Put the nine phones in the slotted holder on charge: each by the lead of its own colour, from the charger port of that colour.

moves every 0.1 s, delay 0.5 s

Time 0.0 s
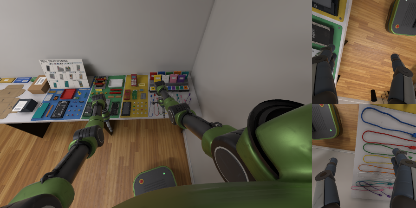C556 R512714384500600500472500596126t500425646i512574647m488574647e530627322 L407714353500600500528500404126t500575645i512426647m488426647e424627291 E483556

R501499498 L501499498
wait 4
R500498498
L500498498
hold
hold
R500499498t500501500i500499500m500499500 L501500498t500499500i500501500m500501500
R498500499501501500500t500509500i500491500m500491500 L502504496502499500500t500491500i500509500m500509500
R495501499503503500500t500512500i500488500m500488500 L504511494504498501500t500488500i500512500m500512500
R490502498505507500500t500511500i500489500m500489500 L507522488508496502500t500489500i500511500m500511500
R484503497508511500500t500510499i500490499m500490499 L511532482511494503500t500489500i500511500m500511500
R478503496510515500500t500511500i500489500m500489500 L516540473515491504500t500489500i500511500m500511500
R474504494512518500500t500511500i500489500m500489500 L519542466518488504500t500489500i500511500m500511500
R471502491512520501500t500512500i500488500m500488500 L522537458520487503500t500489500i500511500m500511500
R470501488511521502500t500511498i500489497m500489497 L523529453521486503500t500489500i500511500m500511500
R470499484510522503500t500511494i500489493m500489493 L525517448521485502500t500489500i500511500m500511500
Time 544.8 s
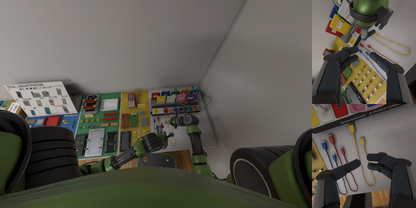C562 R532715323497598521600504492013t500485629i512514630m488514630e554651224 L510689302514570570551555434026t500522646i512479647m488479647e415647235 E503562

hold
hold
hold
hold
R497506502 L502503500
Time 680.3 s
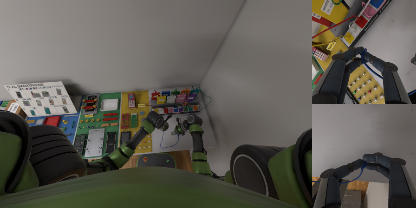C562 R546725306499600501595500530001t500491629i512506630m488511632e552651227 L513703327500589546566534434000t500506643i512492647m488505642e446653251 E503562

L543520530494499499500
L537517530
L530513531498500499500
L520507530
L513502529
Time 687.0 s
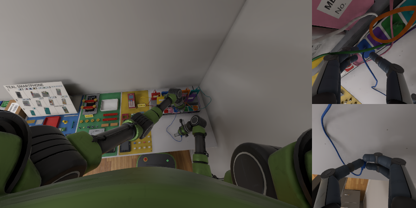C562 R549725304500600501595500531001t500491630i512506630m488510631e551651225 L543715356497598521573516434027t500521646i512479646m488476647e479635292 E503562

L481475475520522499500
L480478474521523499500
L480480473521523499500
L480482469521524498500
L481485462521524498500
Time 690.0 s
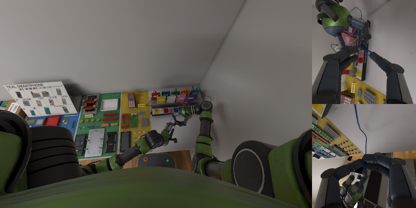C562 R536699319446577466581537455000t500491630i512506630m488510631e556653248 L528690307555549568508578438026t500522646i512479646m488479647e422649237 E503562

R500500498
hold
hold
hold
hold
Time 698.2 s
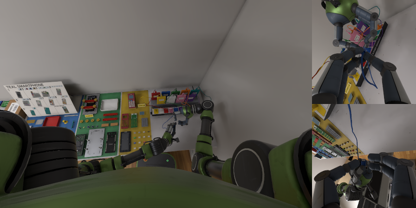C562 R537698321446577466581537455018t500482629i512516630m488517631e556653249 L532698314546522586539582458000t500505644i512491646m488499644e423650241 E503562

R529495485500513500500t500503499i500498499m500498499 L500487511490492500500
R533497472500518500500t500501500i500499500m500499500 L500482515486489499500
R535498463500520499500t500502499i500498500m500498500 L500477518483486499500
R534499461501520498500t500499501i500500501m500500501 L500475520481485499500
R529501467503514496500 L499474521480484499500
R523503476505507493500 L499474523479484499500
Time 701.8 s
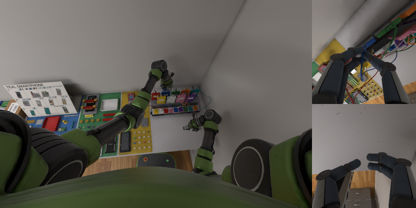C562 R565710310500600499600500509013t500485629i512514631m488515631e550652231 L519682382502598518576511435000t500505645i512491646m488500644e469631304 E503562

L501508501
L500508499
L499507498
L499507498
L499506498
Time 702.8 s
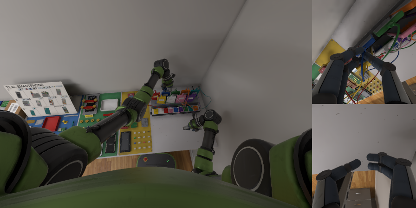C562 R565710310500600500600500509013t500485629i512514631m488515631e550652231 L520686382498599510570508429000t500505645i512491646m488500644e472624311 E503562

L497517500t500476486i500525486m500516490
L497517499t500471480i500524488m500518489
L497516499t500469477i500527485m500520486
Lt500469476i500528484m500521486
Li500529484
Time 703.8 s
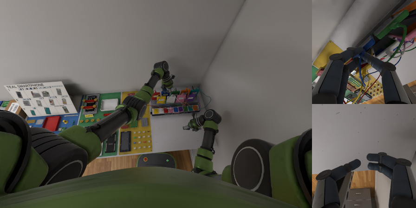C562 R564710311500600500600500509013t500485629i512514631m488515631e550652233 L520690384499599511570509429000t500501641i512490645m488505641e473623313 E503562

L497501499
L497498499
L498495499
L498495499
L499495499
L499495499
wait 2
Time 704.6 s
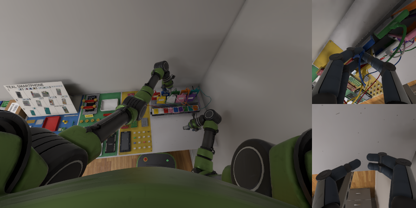C562 R564710310500600499600500509013t500485629i512514631m488515631e550652232 L520690383498599510570509429000t500501641i512489646m488505641e473623312 E503562

Li500532482m500517489
hold
hold
L499499499
L499501499t500478485i500525487m500513491
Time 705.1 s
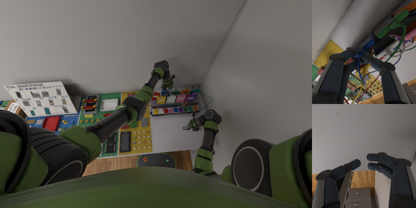C562 R565710310500600499600500509013t500485629i512514631m488515631e550652231 L520689383498600510570508429000t500500641i512489646m488505641e473624311 E503562

L497502500t500492496i500509497m500505498
L496501502t500501500i500499500m500499500
R496500501503500500500 Lt500502500i500498500m500498500
R493500503506500501500 L497500501t500502500i500497500m500497500
R487500506511499502500 L498498501t500503500i500496500m500496500
R481499508516499503500 L498496500t500505501i500496500m500490502
R477499509520498503500 L498492500t500515503i500491500m500480504
R474499511523498504500 L498486499501500500500t500516503i500495500m500478505
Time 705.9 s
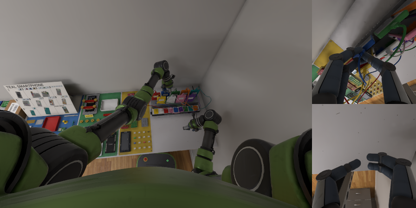C562 R564710310500600500600500509013t500485629i512514631m488515631e550652231 L520689384498599510570508429000t500503642i512487647m488504642e473623312 E503562

R474499511525498504500 L498476498504500500500t500515503i500497500m500480505
R473499511525498504500 L499467496509500501500i500501500
R473499511525498504500 L499459495515500502500t500508501i500496500m500490501
R473499511525498504500 L499455494520500502500
R473500512525498504500 L498452493523500502500
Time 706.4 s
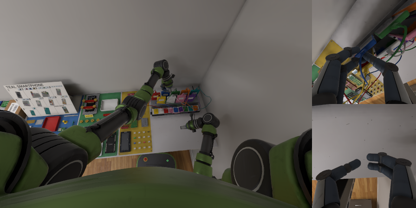C562 R558710313497598520599501511013t500485629i512514631m488515631e547650223 L519687384498599510570509429012t500514644i512480647m488490644e473623312 E503562

R473500512525498504500 L497453492525500502500m500498500
R473500512525498504500 L497457483525500503500
R474500512525498504500 L497464471524500503500t500496500i500503500m500504500
R474500512525498504500 L497476450523500503500t500490497i500508498m500507498
R474500512525498504500 L495486430521500502500t500497500i500503500m500503500
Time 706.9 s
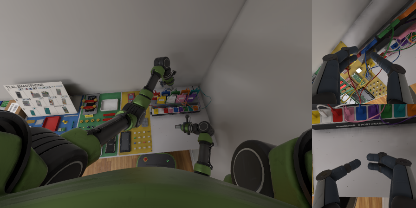C562 R547709320491586550599502514013t500485629i512514631m488515631e545647212 L519673383496596529570523432033t500525645i512476647m488475647e471631303 E503562

R473501512525498504500 L494495414520500502500t500489497i500509498m500508498
R473501512525498504500 L494499406519500501500t500503501i500499500m500499501
R473501512525498504500 L494501405518500502500i500498500m500499501
R474501513525498504500 L493502409517500501500i500496501
R474502513524498504500 L494502425514500501500
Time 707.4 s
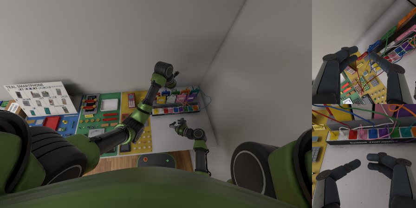C562 R537709326485565575598502518013t500485629i512514631m488515631e548645206 L518660371494582557569545443022t500520644i512480646m488480646e467643284 E503562

R476501513523498504500 L495501444510500501500
R480501511518498503500 L497500466
R486501508514499502500
L499500494501500500500
R496500502
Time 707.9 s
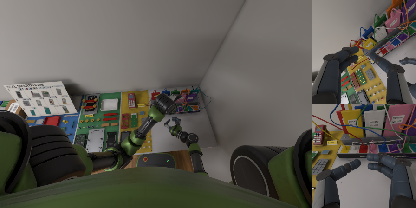C562 R527709332480536591598501521013t500485629i512514631m488515631e554646210 L516660338492566575568559455026t500522645i512479646m488479647e450653255 E503562

hold
hold
hold
L500500499
L500500499
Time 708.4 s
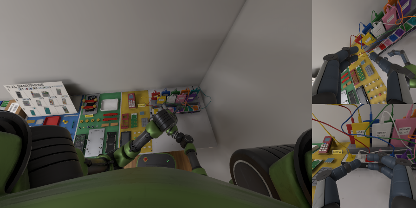C562 R522709335478518596597500522013t500485629i512514631m488515631e557648215 L516660329492562578567561458026t500522645i512479647m488479647e444653250 E503562

B500496495
B501485482
B502470464
B503457449
B503451442
B503452444
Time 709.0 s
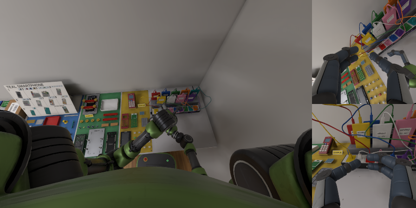C562 R521709335478518596597500522013t500485629i512514631m488515631e558648216 L516660329492562578567561458026t500522645i512479647m488479647e445653250 E503562

B502461453
B502475469
hold
hold
hold
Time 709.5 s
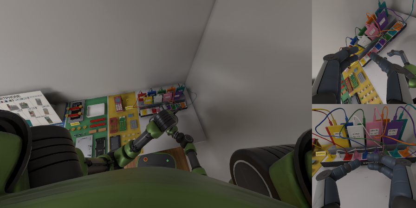C562 R522709335478518596597500522013t500485629i512514631m488515631e560648214 L517660329492562578567561458026t500522645i512479647m488479647e448653251 E503562

hold
hold
hold
hold
hold
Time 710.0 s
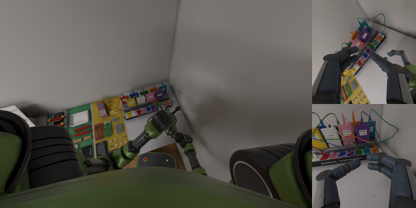C562 R520709335478518596597500523013t500485629i512514631m488515631e557648216 L514660330492562578568561459026t500522645i512479647m488479647e443653250 E503562

hold
hold
hold
hold
hold
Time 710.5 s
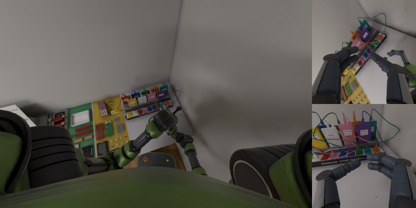C562 R521709335478518596597500522013t500485629i512514631m488515631e556648216 L515660329492562578567561458026t500522645i512479647m488479647e443653250 E503562

L502500506499498499500t500499501i500502500m500502500
L502500515498495498500t500497499i500503499m500503499
L504500531495490495500t500488496i500510497m500510497
L506501544493486493500t500495499i500504499m500504499
L508501556491482492500t500489496i500508497m500509497
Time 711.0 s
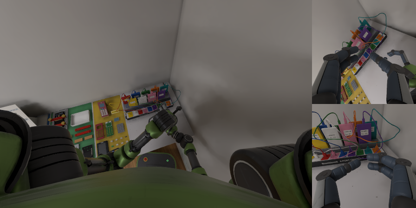C562 R522709335478518596597500522013t500485629i512514631m488515631e558648216 L516660329492562578567561458026t500522645i512479647m488479647e444653250 E503562

L509502562490480491500t500505503i500496502m500496502
L509501565490479490500t500506502i500495502m500495502
L509501566490479490500
L508500565490479490500
L507501565489479490500
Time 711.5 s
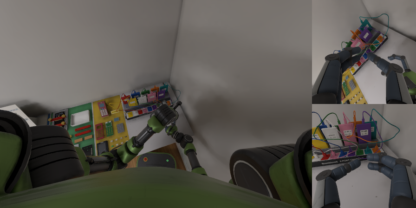C562 R521709335478518596597500522013t500485629i512514631m488515631e558648216 L517661339487566574574555463012t500515643i512485645m488486645e453652257 E503562

L506502564488480490500
L505505564487483490500
L502509562485487491500
L498514559482492491500
L494519554480496492500
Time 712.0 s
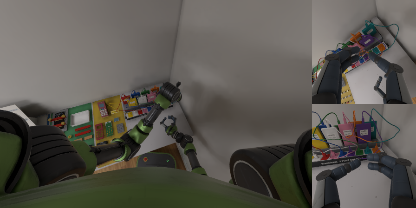C562 R521709335478518596597500522013t500485629i512514631m488515631e557648216 L521662363477578558589541479021t500520645i512481647m488481647e467646277 E503562

L492522549480498492500
L492525538482500493500
L494526527486500494500
L496523515490500495500
L497518506494500497500
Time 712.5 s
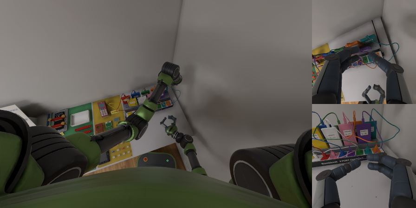C562 R521709335478518596597500522013t500485629i512514631m488515631e557648215 L522666387477590536596528490022t500520645i512481647m488481647e474632300 E503562

L498511501
hold
hold
hold
hold
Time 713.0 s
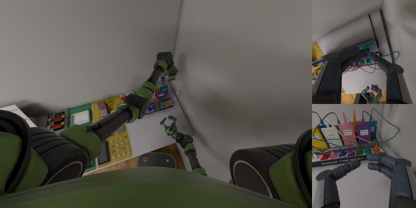C562 R521709334478518596597500522013t500485629i512514631m488515631e557648215 L521676400484597516597518486022t500520645i512481647m488481647e475619315 E503562

hold
L498505498500499500500
L498510497500498500500
L498517497
L498521498500498500500
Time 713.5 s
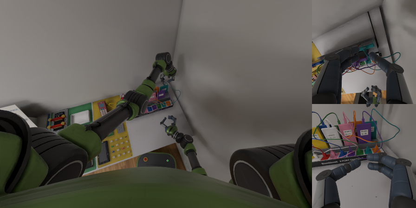C562 R521709334478518596597500522013t500485629i512514631m488515631e557648215 L520678400485598515598517486022t500520645i512481647m488481647e475618316 E503562

L498522498500501499500
L497521497500505499500
L496518496500512499500
L495514496501518500500
L495509496501522500500
L496506496500523500500
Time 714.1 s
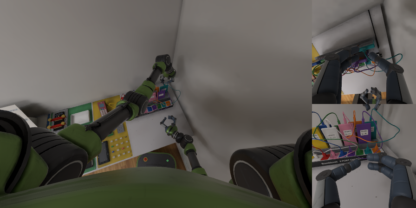C562 R521709335478518596597500522013t500485629i512514631m488515631e557648215 L520683400485598514598517488022t500520645i512481647m488481647e475618316 E503562

L496503497500520500500
L497501498500517500500
L498499498
L499499498500506500500
L499499498
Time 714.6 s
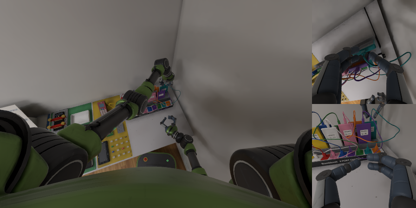C562 R521709334478518596597500522013t500485629i512514631m488515631e557648215 L519690399488598517594517470022t500520645i512481647m488481647e474617317 E503562

Lt500497500i500504500m500505500
Lt500496500i500505500
Lt500496500i500505500m500506500
Lt500496501i500505500m500506500
Lt500496501i500505500m500506500
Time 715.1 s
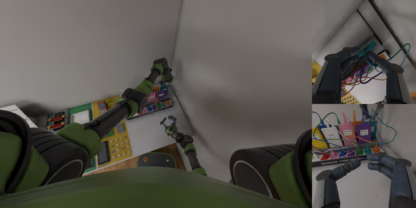C562 R521709334478518596597500522013t500485629i512514631m488515631e557648215 L518690399491598519587517454022t500520645i512481647m488481647e474616318 E503562

Lt500495500i500505500m500506500
Lt500494500i500506500m500506500
Lt500494500i500506500m500506500
Lt500494500i500506500m500506500
Lt500499499i500501499m500506499
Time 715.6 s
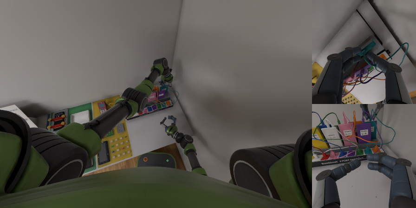C562 R521709334478518596597500522013t500485629i512514631m488515631e557648215 L518690399491598519587517453011t500516646i512487647m488488647e474615318 E503562

Lt500490496i500508497m500507497
Lt500476486i500520489m500517490
Lt500465475i500530482m500525483
Lt500464473i500533480m500527482
Lm500524483
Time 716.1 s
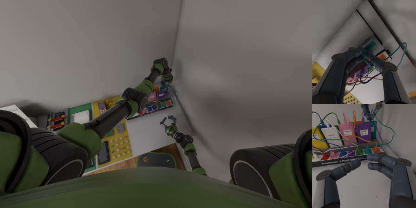C562 R521709334478518596597500522013t500485629i512514631m488515631e557648215 L518690399491598519587517453000t500509647i512492648m488496647e474615318 E503562

Lt500468476m500522485
Lm500519487
hold
hold
hold
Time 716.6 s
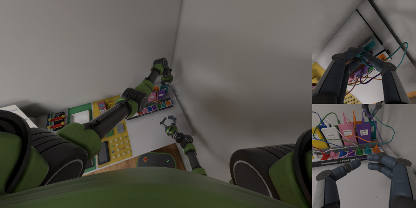C562 R521709334478518596597500522013t500485629i512514631m488515631e557648215 L518691398491598519587517453000t500503643i512492647m488506642e474615318 E503562

L499497498
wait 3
L499498499
hold
hold
L498499498503500497500
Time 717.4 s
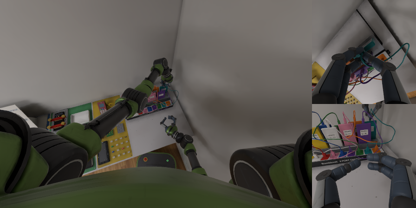C562 R521709334478518596597500522013t500485629i512514631m488515631e557648215 L518690398491598519587517453000t500503643i512492647m488507642e474616318 E503562

L497499497505500494500
L497500496506500492500
L497499496506500492500
L498500497505500494500
L498501498
L498504498
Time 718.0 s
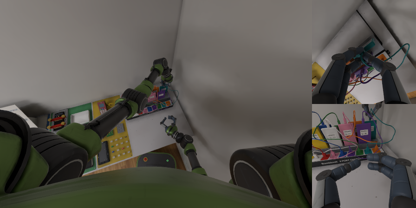C562 R521709334478518596597500522013t500485629i512514631m488515631e557648215 L518690398493598521587516454000t500503643i512492647m488507642e473618316 E503562

L498508498
L497511498
L496514497
L496514497
L495514497
